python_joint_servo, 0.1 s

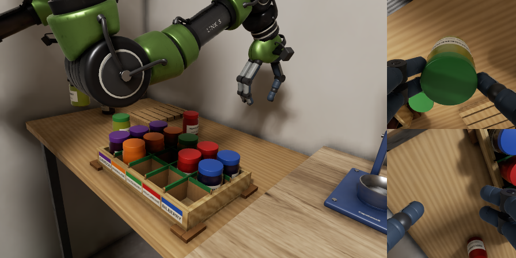R joints 5 12 107 -10 -80 -166, 580 -280 216, 0 1 -100, -94 34 0, 56, tips 0 -37 145, 12 37 147, -12 36 146. L joints -12 -21 137 -38 -98 -122, 339 234 197, 0 1 -100, 54 84 1, 47, tips 0 31 144, 12 -33 146, -12 -33 147. Torso joints 785. Base. Camera -4 -600 380, 68 63 -38, 70 -72 5
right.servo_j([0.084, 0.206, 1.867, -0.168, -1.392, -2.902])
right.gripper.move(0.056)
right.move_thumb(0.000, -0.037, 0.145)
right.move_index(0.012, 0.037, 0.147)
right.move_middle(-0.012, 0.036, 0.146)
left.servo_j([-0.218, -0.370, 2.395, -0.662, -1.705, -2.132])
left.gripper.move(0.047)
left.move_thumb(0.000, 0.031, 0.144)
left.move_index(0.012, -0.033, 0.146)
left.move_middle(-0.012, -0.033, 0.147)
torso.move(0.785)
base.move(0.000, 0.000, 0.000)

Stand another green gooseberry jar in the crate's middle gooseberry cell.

right.servo_j([0.084, 0.205, 1.869, -0.168, -1.392, -2.902])
right.move_middle(-0.012, 0.035, 0.146)
left.servo_j([-0.407, -0.326, 2.417, -0.648, -1.733, -2.193])
left.gripper.move(0.032)
left.move_thumb(0.000, 0.004, 0.135)
left.move_index(0.012, -0.009, 0.140)
left.move_middle(-0.012, -0.008, 0.140)
